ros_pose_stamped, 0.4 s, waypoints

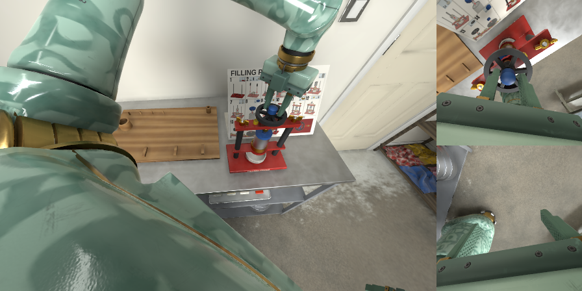R 351 -449 722, 0 0 -100, 0 -100 0, 110. L 481 134 1079, 0 0 -100, -7 -100 0, 35. Base. Head 40 55. Camera 124 46 1358, 44 37 -82, 64 -77 0
right_pose: {position: {x: 0.3513, y: -0.4490, z: 0.7216}, orientation: {x: -1.000, y: 0.000, z: 0.002, w: 0.001}}
right_gripper: {position: 0.1100}
left_pose: {position: {x: 0.4809, y: 0.1343, z: 1.0794}, orientation: {x: 0.999, y: -0.037, z: 0.001, w: 0.001}}
left_gripper: {position: 0.0352}
base: {forward: 0.0000, left: 0.0000, turn_left: 0.000}
head: {pan: 0.695, tilt: 0.954}

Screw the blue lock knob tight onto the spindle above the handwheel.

right_pose: {position: {x: 0.3513, y: -0.4487, z: 0.7218}, orientation: {x: -1.000, y: 0.000, z: 0.002, w: 0.001}}
left_pose: {position: {x: 0.4803, y: 0.1348, z: 1.0798}, orientation: {x: 0.952, y: -0.305, z: 0.002, w: 0.002}}
left_gripper: {position: 0.0169}
